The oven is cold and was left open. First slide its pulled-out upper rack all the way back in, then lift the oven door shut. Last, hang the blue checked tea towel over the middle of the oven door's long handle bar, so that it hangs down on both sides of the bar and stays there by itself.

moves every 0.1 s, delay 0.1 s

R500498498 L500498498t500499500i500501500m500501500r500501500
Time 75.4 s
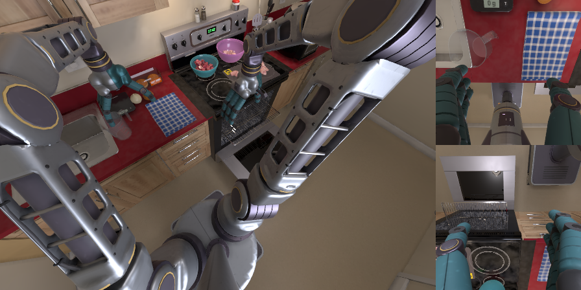C561 R539668403500600500419500441202t500381732i537616735m500616735r463616735e563526308 L390652391500600500581500558202t500620732i537383734m500383734r463383734e420545284

R502501498500501500500 L503498500t500494500i500506500m500506500r500506500
R505506499500504501500 L508498503t500488500i500512500m500512500r500512500
R511516500501508501500 L513498507t500489500i500512500m500512500r500512500
R518526500501512502500 L517498509t500490500i500511500m500511500r500511500
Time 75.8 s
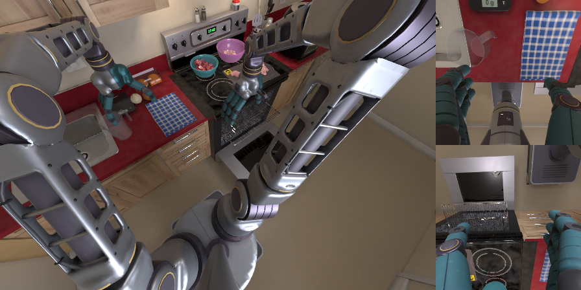C561 R542672403499600500416499446202t500381732i537616735m500616735r463616735e564527310 L394652393500600500581500559186t500609732i537395735m500395735r463395735e421545285

R524534499501515503500 L519499509t500493500i500511500m500511500r500511500
R526538499501517503500 L520499509t500494500i500511500m500511500r500511500
R528540499501518503500 L519498509500500501500t500494500i500511500m500511500r500511500
R527540499501518503500 L518498510t500493500i500511500m500511500r500511500
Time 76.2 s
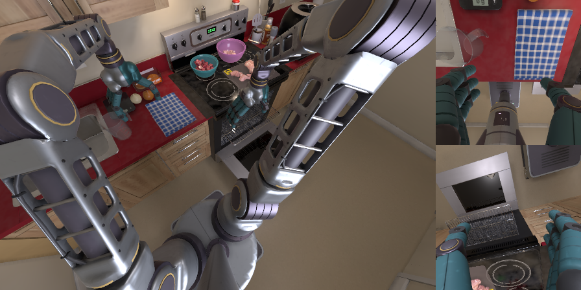C561 R552689403495600501405495469202t500381732i537616735m500616735r463616735e565530317 L402652397500600500581501559166t500601733i537408735m500408735r463408735e426547288

R527540499502518503500 L518499510t500492500i500511500m500511500r500511500
R527539499502519502500 L518499509t500491499i500511500m500511500r500511500
R528539499502518502500 L519498509t500491499i500512500m500512500r500512500
R528540499502518503500 L519498509500500500500t500491499i500505500m500505500r500505500
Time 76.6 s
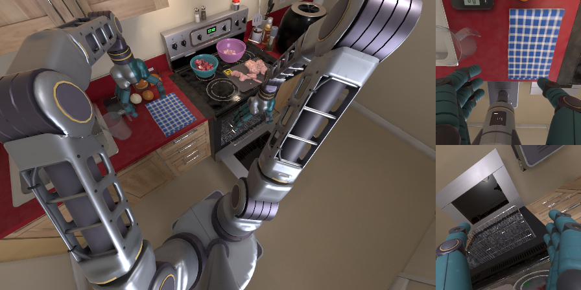C561 R563707404491600503400491497202t500381732i537616735m500616735r463616735e568536327 L410652402499600500581501559142t500591732i537421735m500421735r463421735e430549292

R528540499502518503500 L519499510t500490500i500505500m500505500r500505500
R528540500502518502500 L519498510t500490500i500503500m500503500r500503500
R527539500502518502500 L519500510t500489500
R527540499502518502500 L518502510t500498500i500502500m500502500r500502500
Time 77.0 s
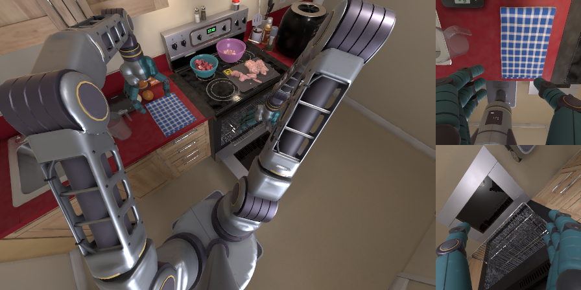C561 R575726404487599507404486524202t500381732i537616735m500616735r463616735e574546338 L418652407499600499581502559127t500581732i537426735m500426735r463426735e434552296

R527540499502518502500 L516506510500500500500t500491500i500507500m500507500r500507500
R527540499502518503500 L514509510t500498500i500501500m500501500r500501500
R526540499502518503500 L511512510t500494500i500503500m500503500r500503500
R527540498502518503500 L508515510t500499500i500497500m500497500r500497500
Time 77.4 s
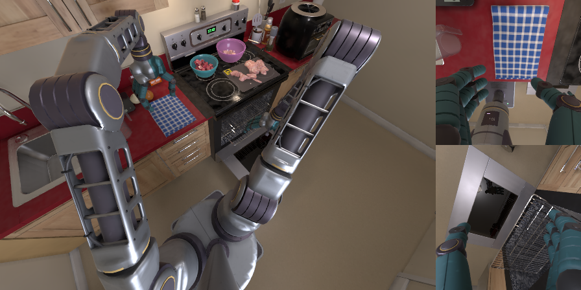C561 R586744404485598511415482550202t500381732i537616735m500616735r463616735e584559346 L425656412498600498581502559119t500576732i537429735m500429735r463429735e437557301

R525539499502519502500 L504517508i500498500m500498500r500498500
R523538500502519502500 L502518507
R521537501502518503500 L500518506
R519536500502518503500 L499519506
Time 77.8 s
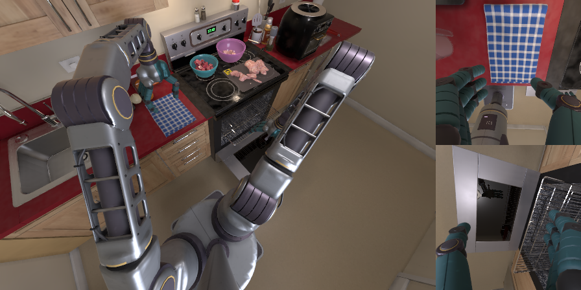C561 R596762405485598516433478571202t500381732i537616735m500616735r463616735e596574350 L426665416499600498581502559119t500575732i537428735m500428735r463428735e438562306

R517539502502513502500 L498518505
R516545504502506500500 L498519505
R513550505 L498519506
R509551507 L499519506
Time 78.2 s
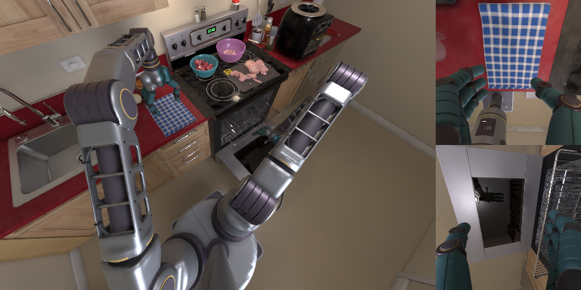C561 R603782407485597518443477579202t500381732i537616735m500616735r463616735e606593353 L425674419499600498581502559119t500575732i537428735m500428735r463428735e437567310

R503547510 L499519505
R497540514 L499519504
R489526520 L499519503
R482510526502500499500 L498519503
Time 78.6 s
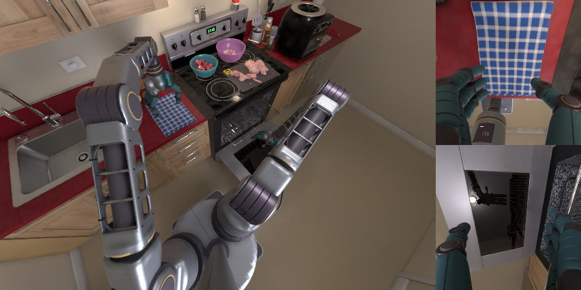C561 R602800413485597518443476579202t500381732i537616735m500616735r463616735e608610359 L425683421499600498581502559119t500575732i537428735m500428735r463428735e437572313

R476500531e472509524 L499519502
R472497536e465507527 L500520501
R468496541m500502499e461508528 L500520501
R467496542i500503499m500503499r500503499e457508528 L500520499
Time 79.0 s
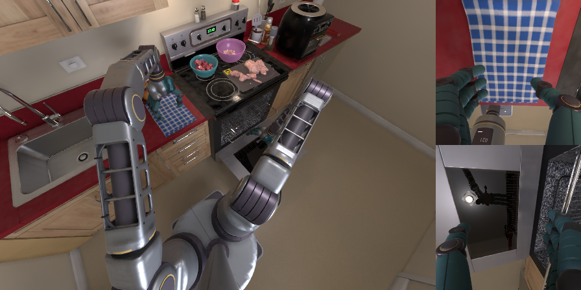C561 R592801427485597519443476579202t500381732i537615735m500615735r463615735e596613368 L425693423499600498581502559119t500575732i537428735m500428735r463428735e437577316

R467496543e455510527 L500516498
R466496543i500504499e455512525 L500510498
R468496540m500504499r500503499e459513521 L499507498
R471495537i500504499e464513517 L499507498
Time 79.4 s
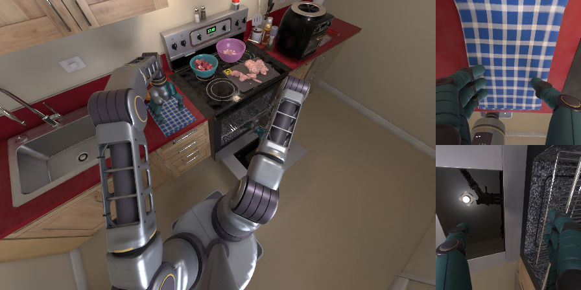C561 R580801444485597518443476579202t500381732i537616735m500616735r463616735e579617378 L425699423499600499581502559119t500575732i537428735m500428735r463428735e437578316

R476495530i500504498r500503499e469511513 L500507498
R481495523m500503498 L500506498
R486496516 L500504498t500501500
R488497513r500503499 L500504498
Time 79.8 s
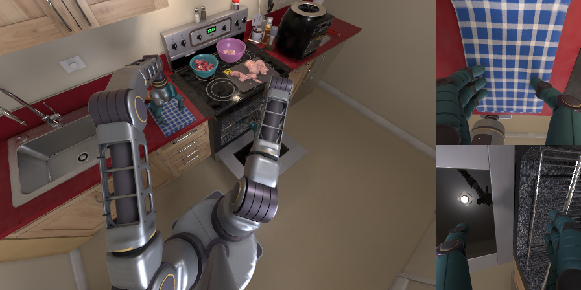C561 R573801455486597518443477579202t500381732i537616735m500616735r463617735e569620383 L425701423499600499581501559119t500575732i537427735m500427735r463427735e437579317

R492497510
R494496506502499500500i500504498r500503498
Rm500505498 Lt500501500
R495496504i500506497m500506498
